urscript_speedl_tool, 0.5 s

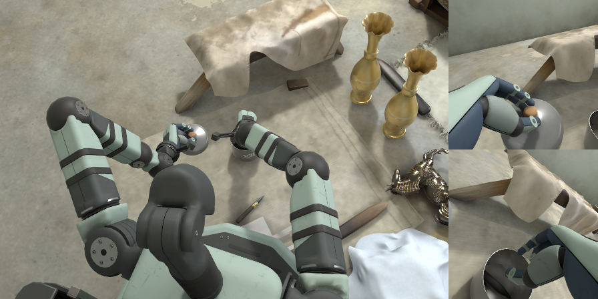R -98 1231 739, -22 97 10, 18 -6 98, 15, tips 12 20 104, 12 59 106, 5 36 62, -8 34 55. L -243 1186 707, 53 75 40, 49 11 -87, 14, tips 12 -22 105, 21 -49 105, 6 -50 105, -8 -35 49. Camera 1353, -10 87 48, 99 12 0

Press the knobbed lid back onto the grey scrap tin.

speedl(in_tool([-0.025, 0.005, -0.048, -0.01, 0.00, 0.00]), a=5) # right
rq_move(187) # right
set_thumb([0.000, -0.011, 0.001]) # right
set_index([0.000, 0.011, 0.000]) # right
set_middle([0.000, 0.000, 0.000]) # right
set_ring([0.000, 0.000, 0.000]) # right
speedl(in_tool([0.002, 0.000, 0.002, 0.00, 0.00, 0.00]), a=5) # left
rq_move(255) # left
set_thumb([0.000, 0.000, 0.000]) # left
set_index([0.000, 0.000, 0.000]) # left
set_middle([0.000, 0.000, 0.000]) # left
set_ring([0.000, 0.000, 0.000]) # left
